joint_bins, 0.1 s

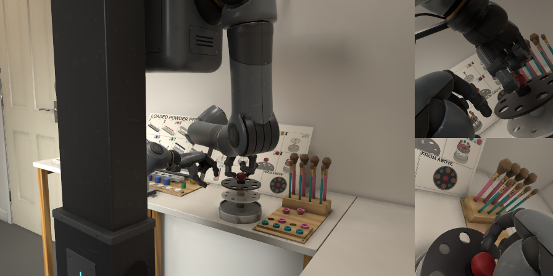R joints 3 7 -60 92 -31 -92 98, 406 -14 932, -1 -1 -100, 80 -60 0, 20, tips 17 21 107, 26 71 109, 6 43 70, -13 40 62. L joints 2 48 -79 96 -83 -56 133, 348 76 926, 55 -21 -81, -80 13 -58, 21, tips 17 -21 123, 26 -72 124, 6 -44 75, -13 -40 67. Torso joints 886. Base. Camera -528 -605 1250, 77 61 -17, 62 -78 1

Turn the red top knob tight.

133 148 122 141 143 150 105 54 128 128 128 128 128 128 128 127 129 128 128 129 128 129 128 128 128 128 128 56 128 128 128 128 128 128 128 128 128 128 128 128 128 128 128 128
